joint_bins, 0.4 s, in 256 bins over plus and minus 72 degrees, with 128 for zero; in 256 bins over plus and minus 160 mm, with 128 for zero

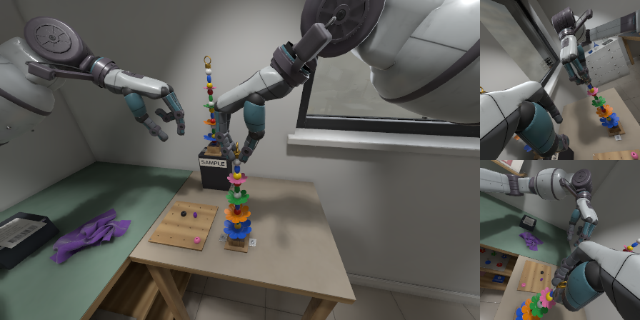R joints 137 37 -73 120 100 -67 18, 565 71 1112, 1 5 -100, 34 94 5, 4, tips 22 45 153, 34 69 154, 8 71 154. L joints 112 71 -47 111 122 -71 -28, 636 267 1122, 10 -27 -96, -33 90 -29, 13, tips 21 -34 153, 23 -82 155, 8 -54 93. Torso joints 295. Base. Head 10 30. Camera 263 15 1270, 85 15 -50, 17 -99 0

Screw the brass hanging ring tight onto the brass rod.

139 126 120 136 107 120 180 0 128 128 128 128 128 128 128 128 128 128 128 128 128 128 128 128 29 128 128 128 128 128 128 128 128 128 129 128 128 128 128 128
